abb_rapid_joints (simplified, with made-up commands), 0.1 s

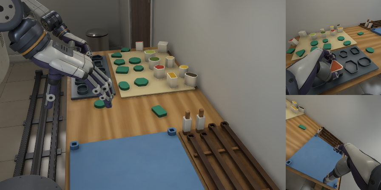R joints 54 116 -37 131 -81 61 -154, 371 -414 273, 0 0 -100, 100 0 0, 96, tips 15 -12 123, 21 106 124, 4 106 125, -13 107 122, -28 104 102. L joints 61 98 -90 139 51 -22 70, 373 251 70, 0 -54 -84, -100 1 -1, 35, tips 15 -22 124, 24 -73 125, 5 -71 125, -10 -43 56, -22 -42 51. Torso joints 617. Base. Camera 397 -931 582, 18 84 -51, 98 -21 -1
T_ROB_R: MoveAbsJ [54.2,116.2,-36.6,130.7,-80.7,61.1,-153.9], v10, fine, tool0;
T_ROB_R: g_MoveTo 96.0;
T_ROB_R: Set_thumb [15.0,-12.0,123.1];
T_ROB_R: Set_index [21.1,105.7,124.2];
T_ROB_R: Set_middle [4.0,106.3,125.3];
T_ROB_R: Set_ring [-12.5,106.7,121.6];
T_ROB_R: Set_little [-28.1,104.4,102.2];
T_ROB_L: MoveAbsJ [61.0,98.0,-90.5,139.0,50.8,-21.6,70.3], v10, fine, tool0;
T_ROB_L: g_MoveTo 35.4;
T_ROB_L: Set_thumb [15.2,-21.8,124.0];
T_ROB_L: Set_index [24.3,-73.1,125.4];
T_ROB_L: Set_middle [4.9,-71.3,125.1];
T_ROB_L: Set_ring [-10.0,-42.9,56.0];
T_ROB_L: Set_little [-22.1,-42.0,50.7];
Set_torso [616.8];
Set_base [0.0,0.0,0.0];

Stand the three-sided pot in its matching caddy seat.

T_ROB_L: MoveAbsJ [60.8,97.0,-92.1,138.3,46.9,-20.8,73.1], v80, fine, tool0;
T_ROB_L: g_MoveTo 20.5;
T_ROB_L: Set_thumb [20.0,-59.9,109.1];
T_ROB_L: Set_index [21.0,-50.9,118.4];
T_ROB_L: Set_middle [5.0,-52.3,117.4];
T_ROB_L: Set_ring [-10.1,-42.7,55.9];
T_ROB_L: Set_little [-21.7,-42.0,50.6];
Set_base [0.0,0.2,0.0];
